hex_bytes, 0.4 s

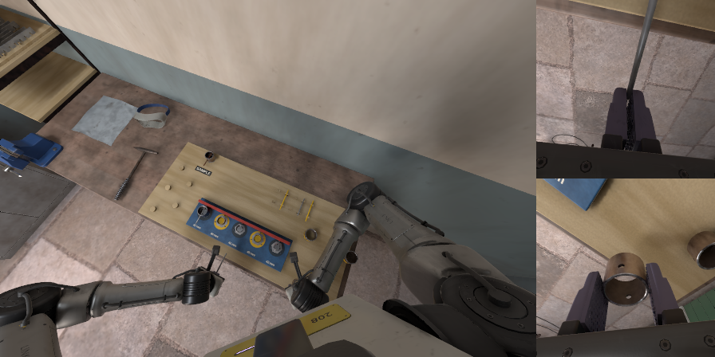R 106 723 -118, 0 100 0, 90 0 43, 42. L -201 768 -96, 0 100 0, 91 0 -42, 4. Base. Head -19 69. Camera 830, 0 93 36, 100 0 0

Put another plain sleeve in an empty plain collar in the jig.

CDE5BA79C7FE7F0BDBA88800800800800800800FFF800800800800800
